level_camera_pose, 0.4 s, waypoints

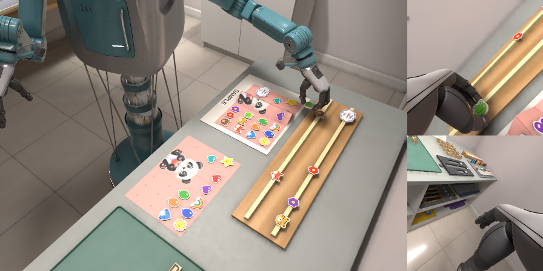R -541 610 666, 0 100 0, -32 0 -95, 96, tips 15 -12 123, 21 106 124, 4 106 125. L 362 706 802, 0 100 0, -75 0 66, 26, tips 15 -23 124, 21 -65 125, 4 -65 125. Base. Camera 781, 0 73 68, 100 0 0
R365652417500600500468500405096t500500500i500500500m500500500 L591677451500600500425500566026t500500500i500500500m500500500 B500500500

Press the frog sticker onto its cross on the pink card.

R365652416 L564676434500600500424500566011t500494499i500503500m500503500
